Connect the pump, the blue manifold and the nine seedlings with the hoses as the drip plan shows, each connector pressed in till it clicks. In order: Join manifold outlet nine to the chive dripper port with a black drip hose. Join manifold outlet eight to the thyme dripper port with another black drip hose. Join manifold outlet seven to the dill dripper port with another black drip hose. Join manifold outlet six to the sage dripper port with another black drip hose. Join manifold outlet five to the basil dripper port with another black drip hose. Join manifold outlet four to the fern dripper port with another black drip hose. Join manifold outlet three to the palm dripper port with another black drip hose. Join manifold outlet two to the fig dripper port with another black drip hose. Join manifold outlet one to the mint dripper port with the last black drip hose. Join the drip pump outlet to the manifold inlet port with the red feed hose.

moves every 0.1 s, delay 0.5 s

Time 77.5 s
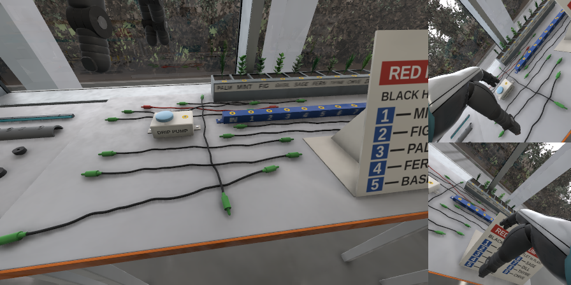C541 R570501296500600500511500599096t515488623i521606624m504606625e615500242 L481507294500600500489500401096t515512623i521394624m504394625e412488273 E506541

hold
R500498499 L500498500
R500495499e499498504 L500495499e502498502
R500489498e498496506 L500490498e503496504
R500485498501500500500e497491504 L500485498501500500500e503492502
R500482498e496487502 L500481498e503488500
R499478499e495483502 L500477499e504485498
R499473499e493480502 L500474499e505483497
R500475500e493481501 L500475499e504483497
R500478500e495482499 L500479499e502483496
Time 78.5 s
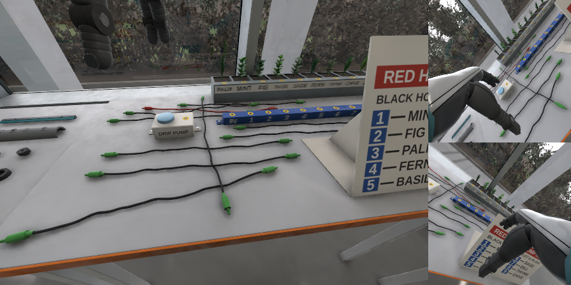C541 R570501297500600500511500599096t515488623i521606624m504606625e615502245 L481506295500600500489500401096t515512623i521394624m504394625e413490276 E506541

R500480500e497482498 L500480500e501483496
R500479500e497481497 L500479500e501482496
R500477500e496480497 L500477500e502481495
R500477500e496479497 L500477500e502481495
R500477500e496479496 L500477500e502481495
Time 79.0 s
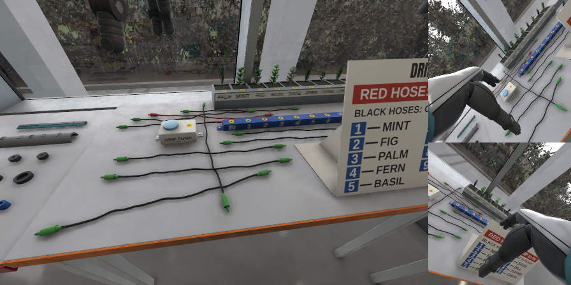C541 R571499303500600501511499599096t515488623i521606624m504606625e612504253 L482505301500600501489501401096t515512623i521394624m504394625e416493281 E506541

R500478500e496479496 L500478500e501481495
R500477500e496479497 L500477500e501481495
R500477500e495479497 L500477501e502481495
R500479500e496481497 L500479501e501482495
R500480501e496481497 L500479500e502482495
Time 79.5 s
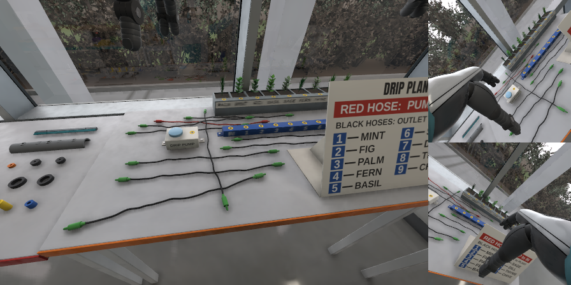C541 R572500310500600501511499599096t515488623i521606624m504606625e611506258 L483505308500600500489500401096t515512623i521394624m504394625e417496285 E506541

R500480501e496481497 L500480500e502482496
R500479500e496481497 L500480500e502482496
R500479500e496481497 L500479500e502482496
R500480501e496481498 L500479501e502482496
R500479501e495480498 L500479501e502482496
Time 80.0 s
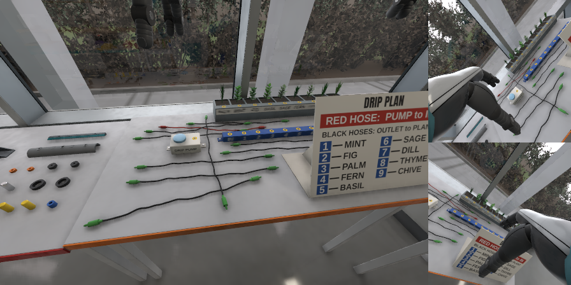C541 R572500316500600501511499599096t515488623i521606624m504606625e609507263 L483506314500600500489500401096t515512623i521394624m504394625e419498289 E506541

R500480501e496481498 L500480501e502483496
R500481501e496482498 L500481501e503484497
R500481501e496483499 L501481501e503484498
R500480501e495482500 L500480501e503483498
R500480501e495481499 L500480501e503483498
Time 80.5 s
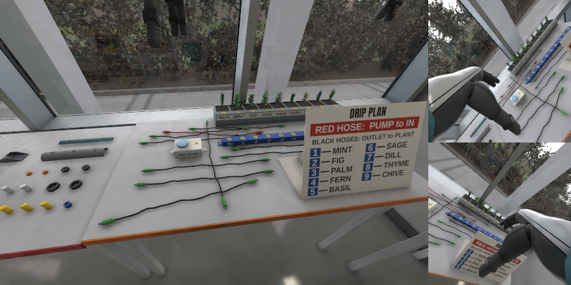C541 R573501322500600501511499599096t515488623i521606624m504606625e607509267 L484507320500600500489500401096t515512623i521394624m504394625e421501292 E506541

R500483501e497483498 L500483501e503486499
R500488501e499486498 L500488501499500500500e502489500
R500492502499500500500e499491499 L500492501e501492500
L500496501
hold
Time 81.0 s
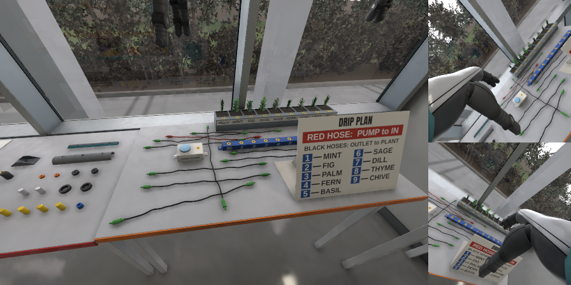C541 R574502327500600501511499599096t515488623i521606624m504606625e605510271 L484508325500600501489501401096t515512623i521394624m504394625e423503296 E506541

L500500501
hold
hold
hold
E497504
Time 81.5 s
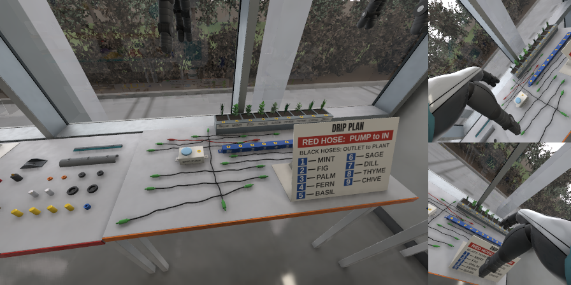C541 R574505331500600500511500599096t515488623i521606624m504606625e604511274 L485510329500600500489500401096t515512623i521394624m504394625e424505298 E506541

E488519
E479535
E476539
hold
hold
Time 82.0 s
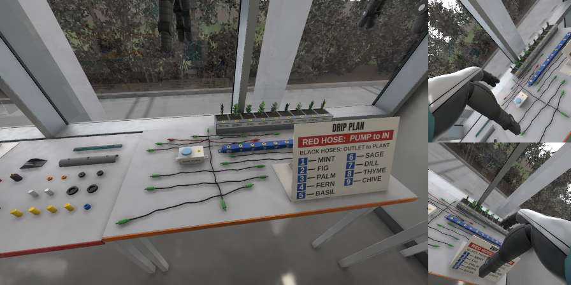C541 R574504331500600500511500599096t515488623i521606624m504606625e604511274 L485510329500600500489500401096t515512623i521394624m504394625e424505298 E506541

hold
hold
hold
hold
hold
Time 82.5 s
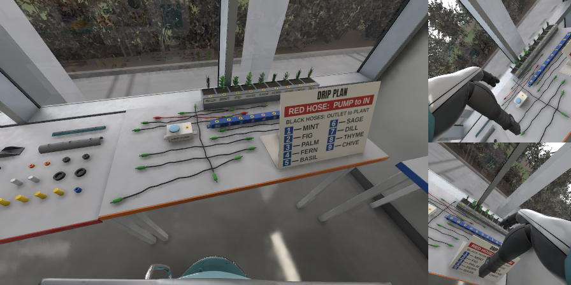C550 R564501339500600500501500600096t515488623i521606624m504606625e600508285 L475507328500600500499500400096t515512623i521394624m504394625e418502292 E500549

hold
Li499500500m500510500
Li497500500m500534493
Li495500500m501555471
Li495500500m502550457
Lm502528461
hold
Lm500503492
Lm500500495
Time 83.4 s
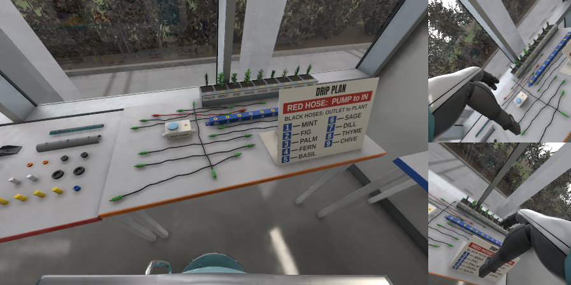C551 R563501339500600500501500600096t515488623i521606624m504606625e599508285 L475507328500600500499500400091t515512623i519394624m504417622e418502292 E500550

hold
Rm500499500 Lm500499497
Ri498500500m500488501
Ri496500500m500457488
Ri495500500m501442464
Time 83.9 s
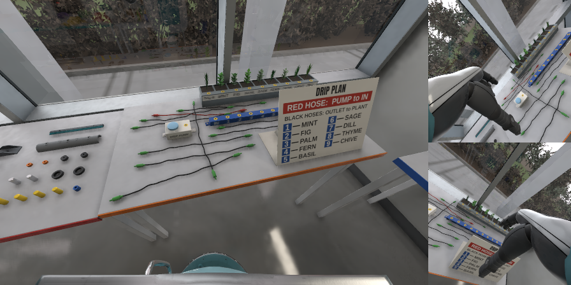C551 R563501339500600500501500600096t515488623i521606624m504606625e599508285 L475507328500600500499500400071t515512623i515395624m506457578e418502292 E500550

Rm502455454
Ri498500500m502479465
hold
Rm500498493
Rm500500495
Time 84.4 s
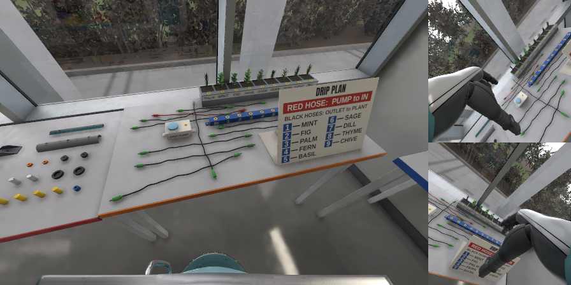C551 R563501339500600500501500600088t515488623i518605624m504577621e599508285 L475507328500600500499500400072t515512623i515395624m506456574e418502292 E500550

hold
hold
hold
hold
hold
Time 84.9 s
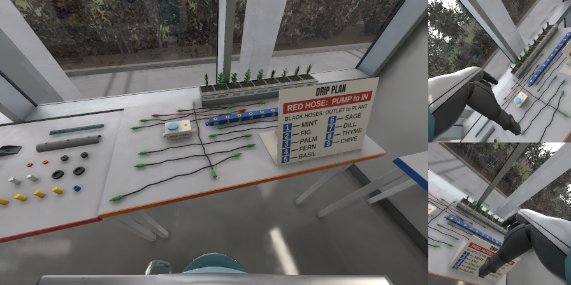C551 R563501339500600500501500600072t515488623i516605624m506543577e599508285 L475506328500600500499500400072t515512623i515395624m506456574e418502292 E500550

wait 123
R499506505500500496500t500505501i499496501e500499499 L497510505500498503500t500495502i500510502e496498497
R498512510500500493500t500510501i499490501e500497499 L493522510499496507500t500490502i500516502e493495494
R498517514500500491500t500512501i500489501e499497499 L488531514498495509500t500489501i500516501e490494492
R497519516500500491500t500513500i500487500e499498500 L486535516499495509500t500488500i500511500e490494492
R497521515500500492500t500512500i500487500e499499500 L486535515499496508500t500490500i500511500e491495493
R497519512500499493500t500513500i500487500e500499499 L488531512499496507500t500489500i500512500e494495494
R499512507t500514500i500487500e500499499 L492519507t500489500i500511500e497497496
R500504502500500499500t500513500i500488500 Lt500490500i500512500
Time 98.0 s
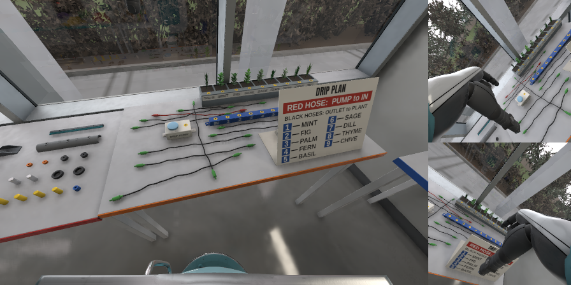C551 R563503341505600500501500600065t515493624i515600625m506544574e599507285 L473511330495600499502499400063t515508624i515404626m506456574e416501291 E500550

Rt500510500i500488500 Lt500491500i500512500
Rt500509500i500488500 Lt500491500i500506500
Rt500508500i500495500 Lt500490500i500506500
Rt500504500i500495500 Lt500489500
Rt500508498i501490497m500500499 Lt500497499i500507499 B507503500
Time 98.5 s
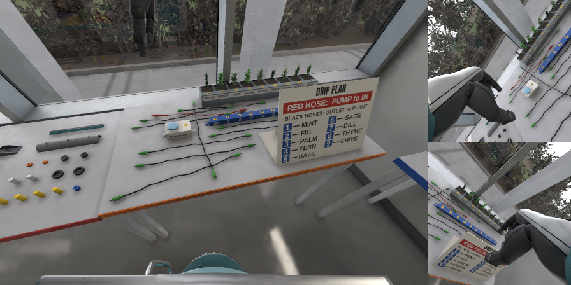C551 R563512348518598499500501600035t515512624i515580625m506544574e599506285 L467527337482598496510498400036t515491625i515423626m506456574e412498287 E500550

Rt500501500i500499500m500499500 Lt501483495i502519494m500500498 B520508500
Rt500505499i500495499m500499500 Lt500497500i500499500m501500500 B534513501
Rt502518494i503484494m500500498 L498503506499500500500t500490498i501506498m500500499 B544517501
Rt500499500i500501500m500501500 Lt499505502i498489503m500500501 B550519501
Rt500496502i499507502 Li499494501 B551519500
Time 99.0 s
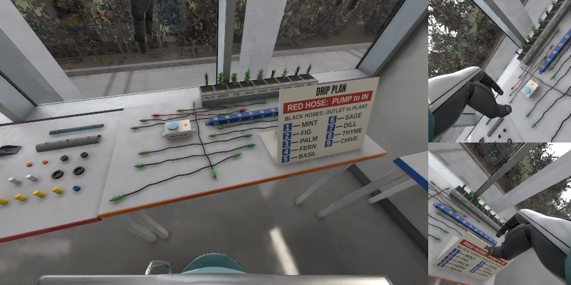C551 R563512348518598499500501600015t515526624i515567625m506544574e599506285 L467526337482598496509498400016t515476625i515434626m506456574e412498287 E500550

B547518500
B538515501
B526510501
B512504500
hold
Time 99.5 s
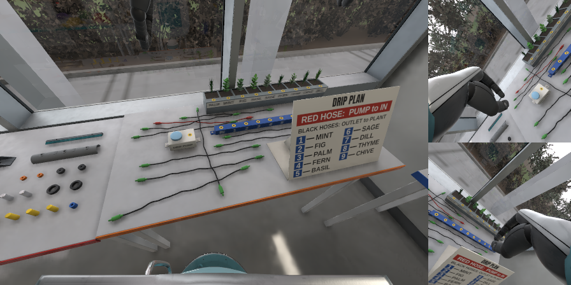C551 R563513348518598499500501600000t516538621i518553621m506543573e599506284 L467527337482598496509498400001t516466623i516443624m506456573e412498287 E500550

hold
hold
L499501501
hold
hold
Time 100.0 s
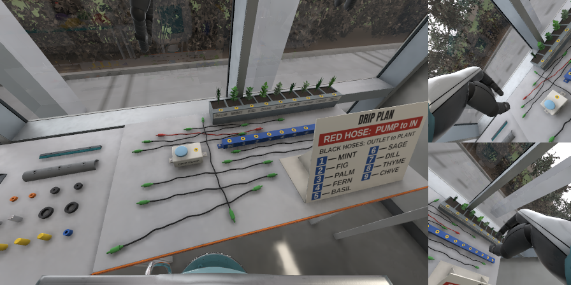C551 R563513347518598499500501600010t516529625i516564625m506544574e599506284 L467527337482598496509497400010t515471624i515436625m506456574e413498287 E500550

hold
hold
R499509504500500497500 L494513505500499503500
R497519508500500495500 L488527510499497505500
R496528512500500493500 L484539513498496507500
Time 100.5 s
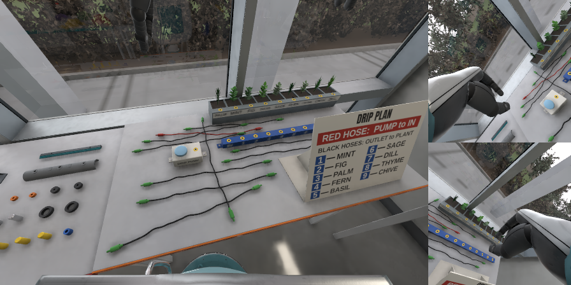C551 R563513348518598499500501600010t516529625i516564625m506544574e599506284 L467527337482598496509498400010t515471624i515436625m506456574e412498287 E500550

R495533513500500492500 L481544515498496508500
R495535513500500491500 L479546515499496508500
R495536512500500492500 L479547514499496508500e496517507
R495536511500500492500 L479547514499496508500e498516507
R495536511500499492500 L479546514499496508500
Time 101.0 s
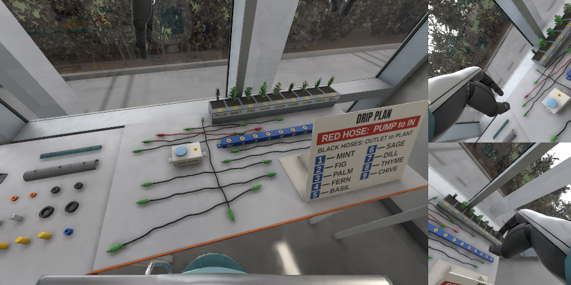C550 R562516349522598499500501600010t516529625i516564625m506544574e598507286 L464532339479598495511498401010t515471624i515436625m506456574e411500289 E500550

R495537511500499493500 L479546514499496507500
R495538511500500493500e495513507 L478547514499496507500
R495537511500500492500e493511508 L478546514499496508500
R495537511501500492500 L479546514499496508500
R495538511501500493500 L480546515499496508500
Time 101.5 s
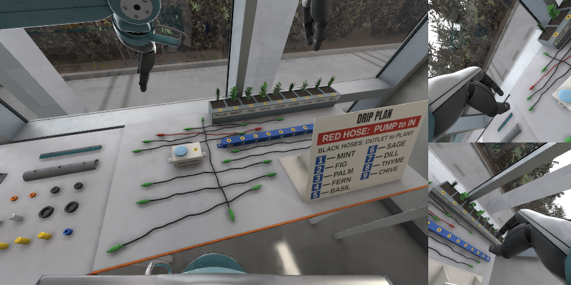C551 R560534356536593499501501600010t516529625i516564625m506544574e597515290 L453556346465593490519497402010t515471624i515436625m506456574e410510293 E500550

R496537512500500492500 L479547515499496508500e510524509
R496537512500500492500 L480547515499497508500e512522508
R496538512501500492500 L480547515499497508500
R496538513501500492500 L480547515499496508500
R496537514500500492500 L481546516500496508500
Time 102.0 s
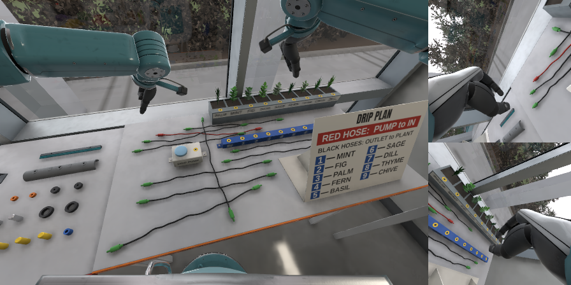C551 R558554361549587499500501600010t516529625i516564625m506544574e593522295 L441580354453587485527498404010t515471624i515436625m506456574e411522298 E500550

R497534512500500492500 L483544515500497508500
R498531510501499493500e483513506 L486541512499497507500
R498525507501499495500 L491535509499497506500
R499519504501500496500 L494529506500498504500
R500511502 L497517503
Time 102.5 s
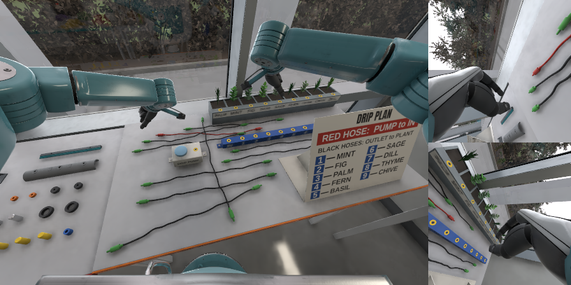C551 R557574368561579499501500600010t516529625i516564625m506544574e585531300 L430605362442579478535500406010t515471624i515436625m506456574e418536302 E500550

R500504500500500499500 L499506501
hold
hold
hold
L501511499500499500500
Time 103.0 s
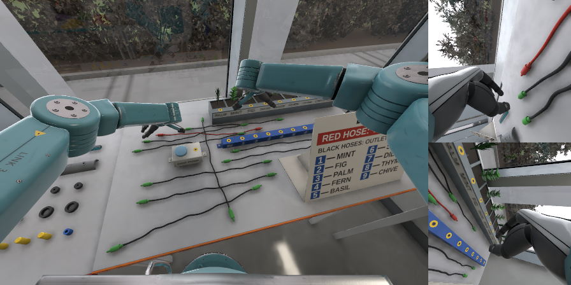C551 R556588373570571499501500600010t516529625i516564625m506544574e577538303 L423625367435571473540503408010t515471624i515436625m506456574e431554303 E500550

L501522497e509522496
L501524498500499500500
L499518499
L500511500
L500506500
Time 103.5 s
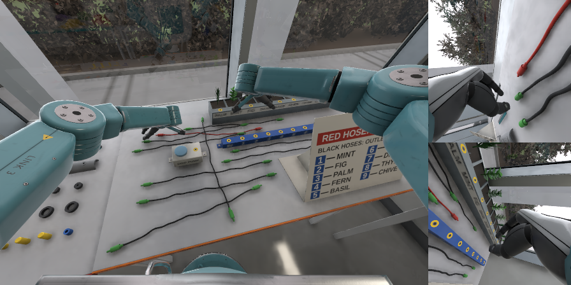C551 R556589373571571499501500600010t516529625i516564625m506544574e576539303 L423627368434571474540503408010t515471624i515436625m506456574e431555303 E500550

hold
hold
Lt502497500i500502500
Lt502494500i500504500
hold
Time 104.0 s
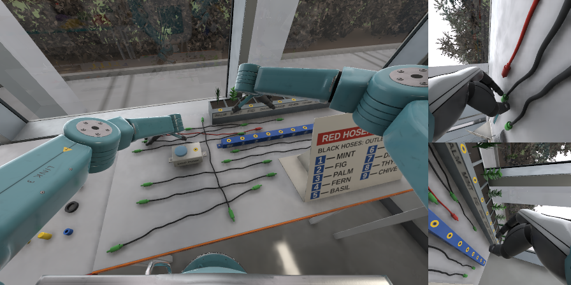C551 R556589373571571499501500600010t516529625i516564625m506544574e576539303 L423636367435571473542503409010t514471624i515436625m506456574e436564301 E500550

Lt502495500i501504500
Lt502495500i501505500
Lt502500500i501503500
Lt502494498i501505498m500500499
Lt502489496i501511496m500500497
L500502499500500500500t502484494i502515494
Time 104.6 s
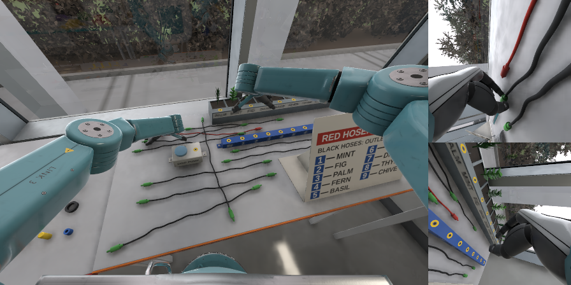C551 R556589373571571499501500600010t516529625i516564625m506544574e576539303 L423636367435571473541503409006t513468624i515439625m506456574e436565301 E500550

Lt502485495m500500497
Lm500500497
Lt502487496m500500497
Lm500500497
hold
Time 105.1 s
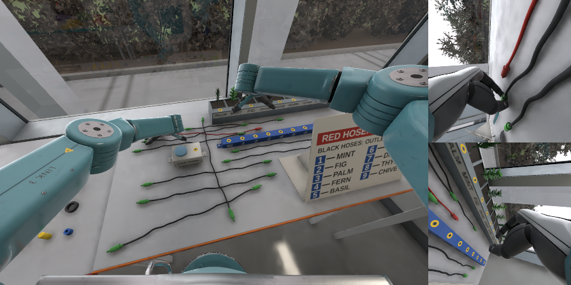C551 R556589373571571499501500600010t516529625i516564625m506544574e576539303 L423636367435571473541503409002t514466624i516440625m506456573e436565301 E500550

R497502500500499500500 L502494498m500500497
R493505500499498499500 L504480494500502500500
R485515499499497497500 L507472489500506500500t501490497i502511496m500500497
R476528499498495495500 L511476480500510500500t501492498i502510497m500500497
R473540501498493495500 L510478477499514500500t501491497i502511496
R478547505500491498500 L505474480499516500500t501489497i502512496m500499498
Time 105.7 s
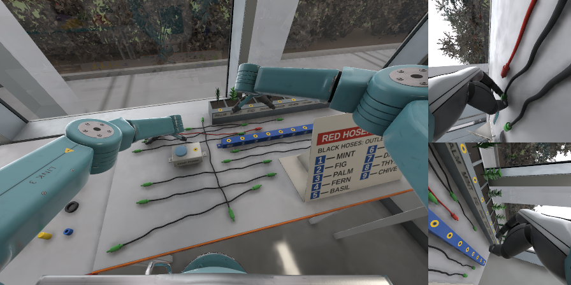C551 R556589373571571499501500600010t516529625i516564625m506544574e576539303 L423636367434571473541504409001t514464624i516441625m506456568e436565301 E500550

R481546510502491501500e482524498 L501474481499516500500t501488496e467470493
R478538515504492505500 L500479477500515500500
R477531515504494506500 L500487478500511500500
R483528511503496505500 L500494484499507500500
R491522507 L501498491
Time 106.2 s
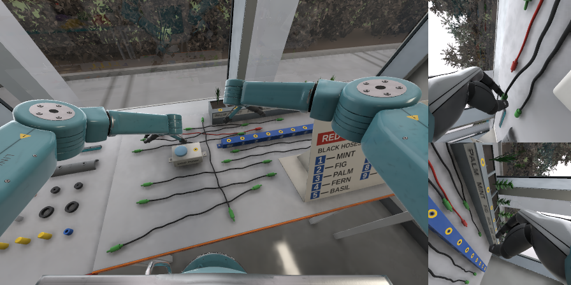C551 R547600373575566503494503600010t516529625i516564625m506544574e568546304 L427625360431571483528504404002t514465624i516441625m507456564e421552302 E500550

Lt500493498i501509497
R499502501501499501500 Lt500497499i500505498
Lm500501501
R500500500 Lt500496499m500501502
Lt500495499i501505499
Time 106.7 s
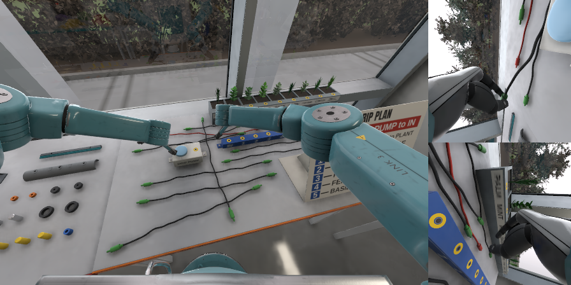C551 R537620380570570514482498598010t516529625i516564625m506544574e556558302 L427616351429571500504504400002t515464624i516441625m507455563e407542298 E500550

B501498505
B506494519
B511490534
B514489539
B512491532
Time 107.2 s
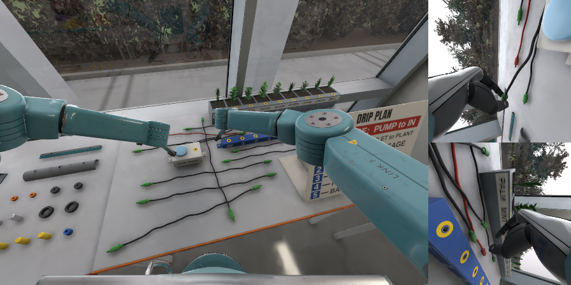C551 R535623381569571516481496598010t516529625i516564625m506544574e555559302 L427616350429571500504503400003t514466624i516441625m507455564e407542298 E500550

B506495516
hold
hold
hold
hold
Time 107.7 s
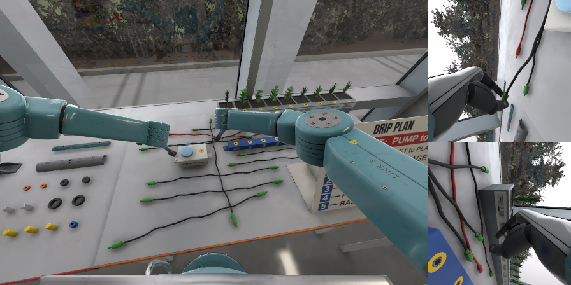C551 R535623380569571516481496598010t516529625i516564625m506544574e555559302 L427616350429571500504503400002t514465624i516440625m507456565e407542298 E500550

hold
hold
hold
hold
hold
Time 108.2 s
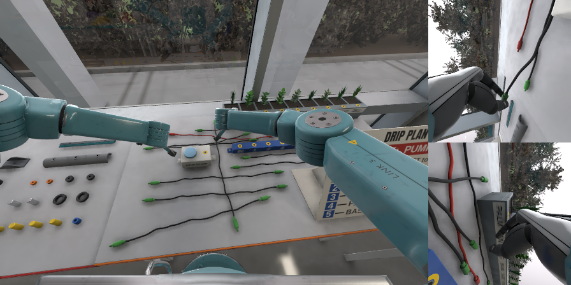C551 R535623380569571516481496598010t516529625i516564625m506544574e555559302 L427616350429571500504503400002t514465624i516440625m507456565e407542298 E500550

R503504496500495500500
R506508492500490500500
R508510489500488500500
R506511490500489500500
R503517494500493500500
R501524498
R501522499
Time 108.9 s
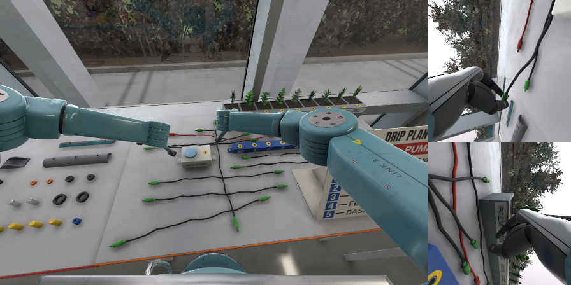C551 R536624379568571519476496597010t516529625i516564625m506544574e557559302 L427616350429571500504503400002t514465624i516440625m507456565e407542298 E500550

R500516500
R500509500
R499505500 Li501506498
hold
hold
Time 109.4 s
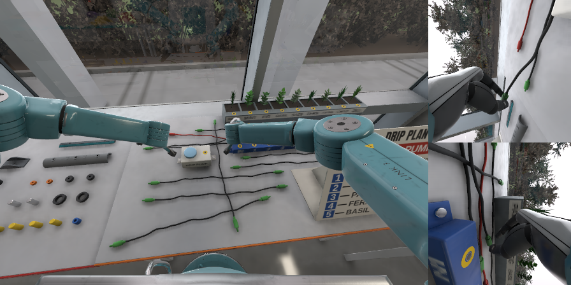C551 R538633376565571528464496593010t516529625i516564625m506544574e566562301 L427616350429571500504503400002t514465624i516440625m507456565e407542298 E500550

hold
Rt501507500i500496500
hold
Rt501507500i500495500
Rt501507499i500495500
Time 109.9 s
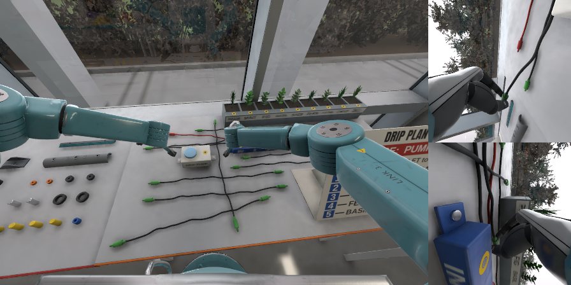C551 R538636377565571528464496593010t514529625i516564625m506544574e564565300 L427616350429571500504503400002t514465624i516441625m507456565e407542298 E500550

Rt502504499i500498499
Rt502509497i501492497m500499498
Rt503514495i502487495m500500497
hold
Rt502508498i501492498m500500497
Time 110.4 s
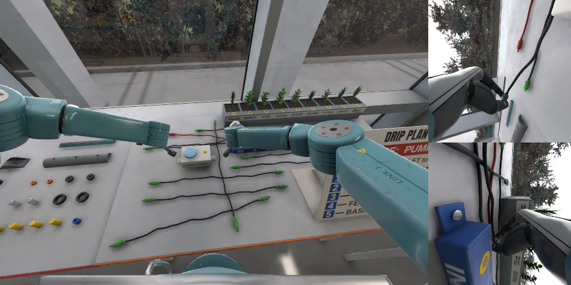C551 R538636377565571528464496593003t513534625i515561626m506544574e564565300 L427616350429571500504503400002t514465624i516441625m507456565e407542298 E500550

Rt502506498i501494498m500500497
Rm500500497
Rm500500497
Rm500500497
R499499500m500500497 L501498500
R495487498499500501500m500500497 L505487502501499498500
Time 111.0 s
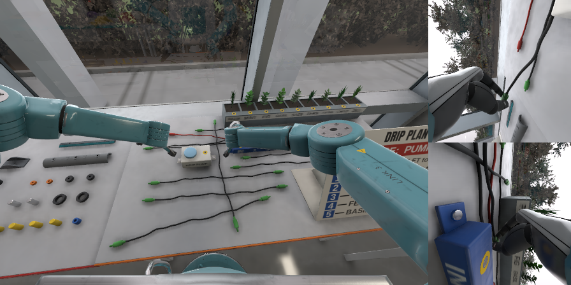C551 R538636377565571528464496593001t514536624i516560625m506544571e564565300 L427616350429571500504503400002t514465624i516441625m507456565e407542298 E500550

R489472495498499503500e509479506 L511476504501498495500
R485463491496499506500i501495499e513473507 L515473507502495490500
R482464487494499508500i501494498e513475505 L517476510504493487500
R482470485494500509500t501508498i501493498e512481503 L515485511505492485500
R484477485494500509500t501509497i501491497m500501499e510485502 L513494510506492485500
R487482485493499510500t501510497i501490497 L512499510506492485500
R489483485493499510500t501512496i502489496m500501499 L513500510506492484500
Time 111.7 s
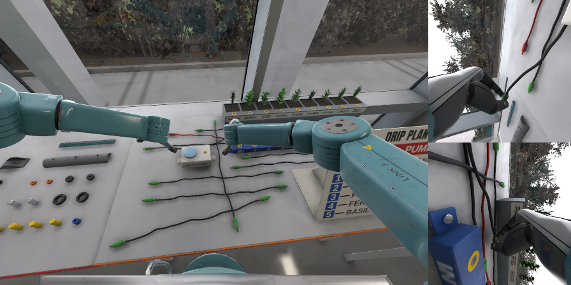C551 R536631375563572527464497593002t515535624i516560625m507544565e566561301 L430611350432573499506504400002t514466624i516441625m507456565e407539298 E500550

R491484486493499510500t501510497i502490497m500500499 L513501510506493484500
R494484486493500510500t501506498i501494498 L514500510506493484500t500494498i501506498
R497484486493500511500t500505499i500495499m500499500 L515499510506493484500t500495499
R499484486493499512500m500499501 L516498510507494484500e500503500
R502485487493499512500t501506498 L517498509507495484500
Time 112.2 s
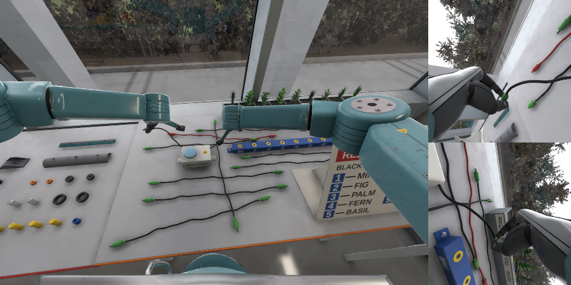C551 R527617368550584520462500593001t514536624i516560625m507545564e573551302 L438604356453588498521509403002t514466624i516441625m507456565e406538298 E500550

R504485487493499513500i501494498m500500501 L518497509507495483500i500505499
R506485487492498513500t501504499 L518497509507495483500
R508485488492498513500t501503499i500497499 L519496510507496483500
R508488491493499511500t500499502i499501502m499499510 L516496508505497487500
R505494495t500499502i500501502 L508498504503498493500
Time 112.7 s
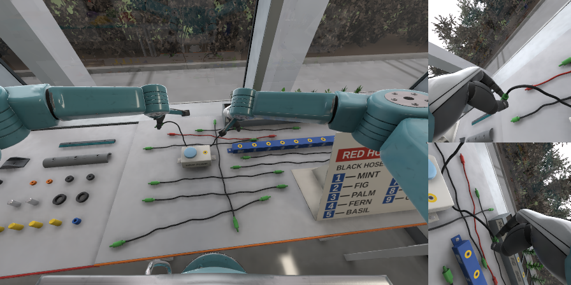C551 R523608359532594510460504592001t514536624i516560625m507544563e582548301 L447604361481598504537511408002t513466624i516441625m507456565e405541297 E500550

R502498499499500502500i500499501 L502500501
R500500500t500503500i500495500
Rt500502499i500498499
R500500500t501508498i501492498m500500499
Rt501514496i502486495m501500497
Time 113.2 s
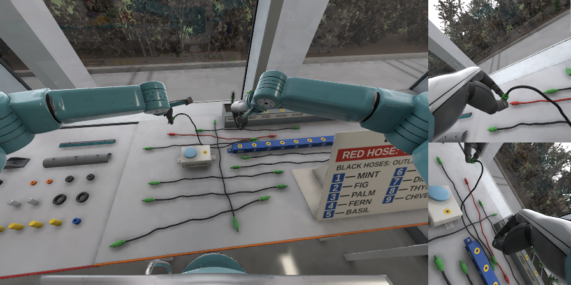C551 R525601353510600498457506590000t515541623i516555624m507544566e595546296 L458602366509598515547509412002t513466624i516441625m507456565e405544297 E500550

Rt501511497i501492497
Rt500502499i500501500m500500497
hold
Rm500500501
Rt500503499m500500502
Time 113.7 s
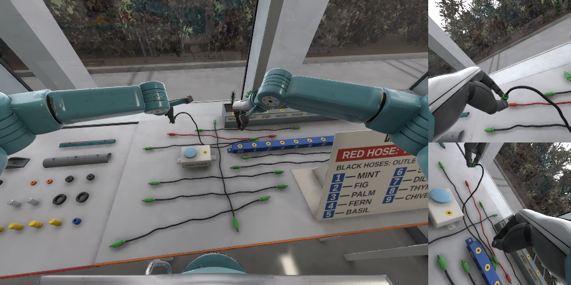C551 R526600352508600497457506590000t515541624i517552626m506543574e596546295 L458602367511598516548509413002t513466624i516441625m507456565e405545297 E500550

Rm500500503
hold
hold
Rm500500501
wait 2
Ri500502500 Lt502494498
